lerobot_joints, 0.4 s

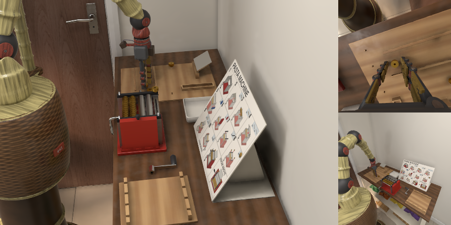R joints -63 22 45 79 0 33 49, 291 511 36, 0 0 -100, -24 97 0, 40. Torso joints 272. Base. Camera 1177 -1131 1026, -37 77 -52, 91 40 -5
{"j1.pos": -62.9, "j2.pos": 22.1, "j3.pos": 45.3, "j4.pos": 79.2, "j5.pos": 0.2, "j6.pos": 33.2, "j7.pos": 48.8, "grip.pos": 30, "t1.pos": 272.3, "forward.pos": 0.0, "left.pos": 0.0, "turn_left.pos": 0.0}

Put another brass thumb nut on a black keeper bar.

{"j1.pos": -62.9, "j2.pos": 22.1, "j3.pos": 45.3, "j4.pos": 79.2, "j5.pos": 0.2, "j6.pos": 33.3, "j7.pos": 48.8, "grip.pos": 12, "t1.pos": 272.3, "forward.pos": 0.0, "left.pos": 0.0, "turn_left.pos": 0.0}
